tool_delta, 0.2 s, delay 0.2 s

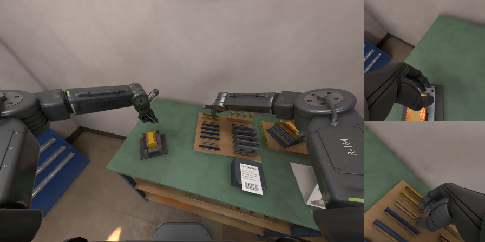R 188 503 530, -1 100 0, 20 0 98, 15, tips 12 26 105, 20 53 106, 6 53 105, -9 34 55, -18 33 50. L -140 456 440, 50 86 -10, 67 -46 -58, 14, tips 13 -26 104, 20 -53 105, 5 -53 105, -8 -34 55, -18 -33 50. Base. Head 0 46. Camera 1464, 0 72 69, 100 0 0

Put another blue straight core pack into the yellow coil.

R499500545498499500499t500500500i500501500m500500500r500500500l500500500 Lt500500501i500500500m500500500r500500500l500500500 B500500500 E501500
